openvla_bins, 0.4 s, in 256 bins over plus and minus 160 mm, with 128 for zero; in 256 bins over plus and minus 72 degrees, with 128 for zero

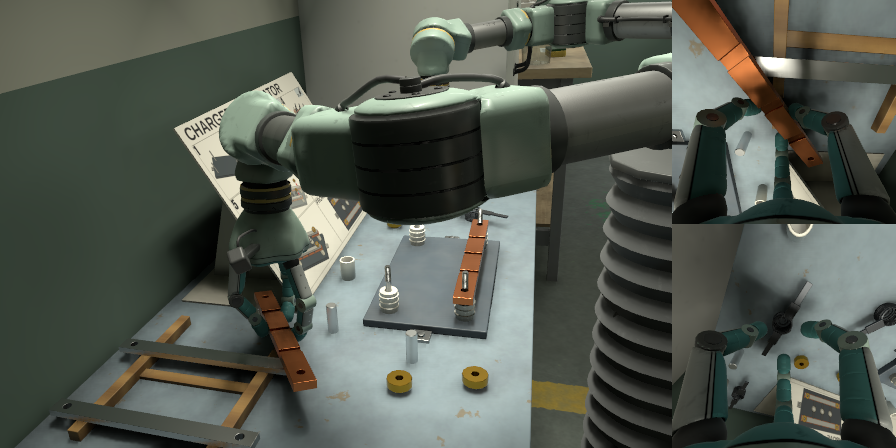R 199 -117 1197, 8 92 40, -30 40 -86, 45, tips 0 -30 146, 26 15 147, -26 15 146. L -76 123 741, 3 96 29, -96 11 -25, 40, tips 0 14 148, 27 -21 147, -28 -20 147. Base. Camera 1289, -8 -92 -39

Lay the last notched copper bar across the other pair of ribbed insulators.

128 128 128 128 128 128 81 128 128 128 128 128 128 128 128 128 131 114 106 128 128 128 45 128 128 128 128 128 128 128 128 128 128 128 128
